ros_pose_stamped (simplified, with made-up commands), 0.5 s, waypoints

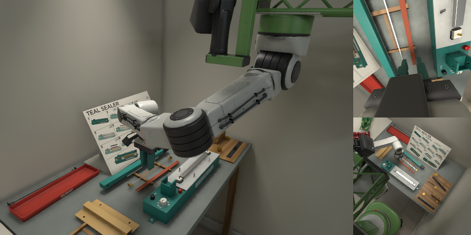R 707 160 101, 0 0 -100, -100 7 0, 26. Base. Camera 208 762 617, 49 -79 -37, -84 -54 3
pose: {position: {x: 0.7066, y: 0.1599, z: 0.1012}, orientation: {x: 0.680, y: -0.733, z: 0.001, w: 0.001}}
gripper: {position: 0.0259}
base: {forward: 0.0000, left: 0.0000, turn_left: 0.000}

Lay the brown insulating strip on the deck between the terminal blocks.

pose: {position: {x: 0.7081, y: 0.1621, z: 0.0650}, orientation: {x: 0.680, y: -0.733, z: 0.001, w: -0.002}}
base: {forward: -0.0001, left: 0.0000, turn_left: 0.000}
